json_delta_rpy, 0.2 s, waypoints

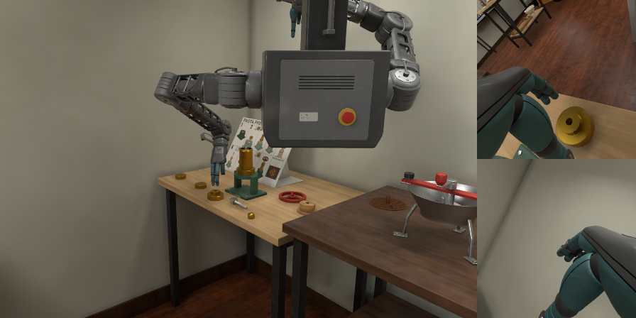R 517 14 694, 52 1 -85, 84 -19 51, 96, tips 15 -12 123, 21 106 124, 4 106 125, -13 107 122. L 409 335 80, 0 0 -100, 100 -1 0, 93, tips 15 8 124, 24 -100 125, 6 -101 126, -10 -41 66. Base. Camera -1128 220 564, 97 1 -25, 1 -100 0

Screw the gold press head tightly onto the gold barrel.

{"right": {"position": {"x": -0.1, "y": 0.1, "z": 0.0}, "thumb": {"thumb_x": 0.0, "thumb_y": 0.1, "thumb_z": 0.0}, "index": {"index_x": 0.0, "index_y": -0.1, "index_z": 0.0}, "ring": {"ring_x": 0.0, "ring_y": -0.1, "ring_z": 0.0}}, "left": {"position": {"x": -13.8, "y": 1.3, "z": 13.2}, "thumb": {"thumb_x": 0.1, "thumb_y": -0.1, "thumb_z": 0.3}, "index": {"index_x": 0.0, "index_y": -0.8, "index_z": -0.1}, "middle": {"middle_x": -0.1, "middle_y": -0.4, "middle_z": -0.1}, "ring": {"ring_x": 0.0, "ring_y": 0.0, "ring_z": 0.1}}, "base": {"forward": 0.1, "left": 0.0, "turn_left": 0.0}}
